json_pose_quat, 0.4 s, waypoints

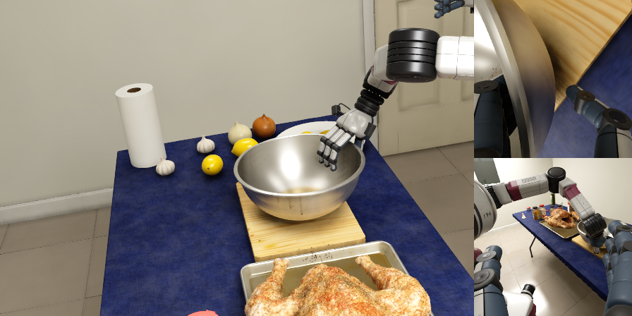R 486 -123 380, -20 98 -7, 98 20 0, 126, tips 0 -75 145, 23 74 147, 0 74 147, -23 74 147. L 649 307 87, 29 53 -80, -27 -76 -60, 33, tips 0 26 145, 23 -26 147, 0 -25 146, -23 -24 146. Camera -107 1523 858, 59 -67 -45, -78 -61 -13
{"right": {"position": [0.486, -0.123, 0.380], "rotation": [0.530, -0.463, -0.566, -0.430], "gripper": 0.126, "thumb": [0.000, -0.075, 0.145], "index": [0.023, 0.074, 0.147], "middle": [0.000, 0.074, 0.147], "ring": [-0.023, 0.074, 0.147]}, "left": {"position": [0.649, 0.307, 0.087], "rotation": [0.301, -0.932, 0.176, -0.099], "gripper": 0.033, "thumb": [0.000, 0.026, 0.145], "index": [0.023, -0.026, 0.147], "middle": [0.000, -0.025, 0.146], "ring": [-0.023, -0.024, 0.146]}}

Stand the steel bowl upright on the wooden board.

{"left": {"position": [0.638, 0.283, 0.155], "rotation": [0.301, -0.932, 0.175, -0.099], "gripper": 0.063, "thumb": [0.000, 0.044, 0.145], "index": [0.023, -0.043, 0.147], "middle": [0.000, -0.043, 0.146], "ring": [-0.023, -0.042, 0.146]}}
